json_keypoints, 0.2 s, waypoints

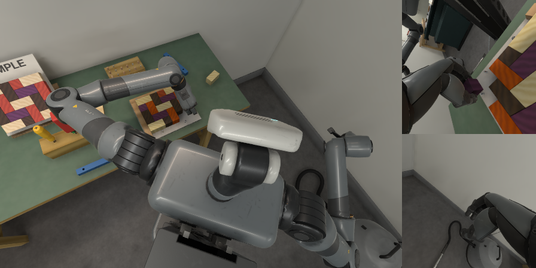R 460 -480 122, 3 -2 -100, 79 -61 4, 33, tips 17 22 123, 26 72 124, 6 71 125, -13 40 67. L 430 189 94, 39 -14 -91, 67 72 18, 32, tips 17 -23 124, 26 -72 125, 6 -71 124, -14 -43 56. Base. Camera -48 62 905, 41 4 -91, 31 -95 10
{"right": {"points": [456.6, -477.3, 241.6, 438.9, -463.8, 120.7, 480.8, -495.9, 122.6], "thumb": [16.8, 22.0, 123.2], "index": [25.8, 71.5, 124.4], "middle": [5.6, 71.2, 124.5], "ring": [-13.1, 40.3, 67.3]}, "left": {"points": [382.7, 205.8, 202.8, 447.2, 208.2, 98.4, 412.5, 170.5, 89.1], "thumb": [16.6, -23.2, 123.5], "index": [25.8, -72.1, 124.8], "middle": [5.6, -71.5, 124.3], "ring": [-13.6, -42.9, 56.2]}, "base": [0.0, 0.0, 0.000]}

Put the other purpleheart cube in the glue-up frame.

{"right": {"points": [456.5, -477.3, 241.2, 438.8, -463.6, 120.4, 480.7, -495.7, 122.2], "thumb": [16.7, 21.9, 123.1], "index": [26.0, 71.1, 124.5], "middle": [5.6, 71.2, 124.6], "ring": [-13.3, 40.3, 66.8]}, "left": {"points": [382.6, 205.8, 203.0, 442.3, 202.9, 97.2, 417.4, 175.9, 90.6], "thumb": [17.5, -34.3, 121.1], "index": [24.9, -65.2, 123.5], "middle": [5.6, -65.5, 122.3], "ring": [-13.4, -43.0, 56.2]}}
